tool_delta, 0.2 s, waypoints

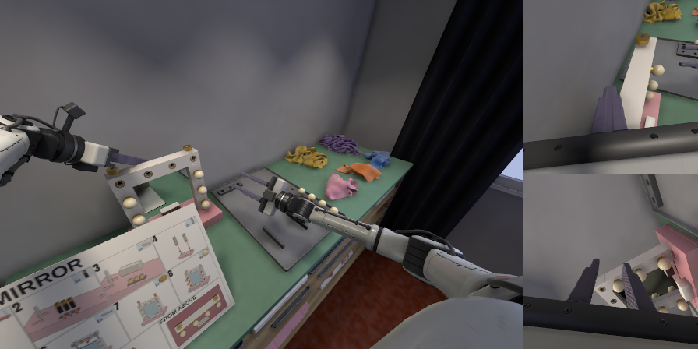R -79 394 560, -84 -7 54, -40 76 -51, 42. L -373 280 498, 30 61 73, 92 0 -38, 0. Base. Head -30 33. Camera 567, 0 55 84, 100 0 0

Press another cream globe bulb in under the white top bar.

R527491477502512514500 L494505504499499500500
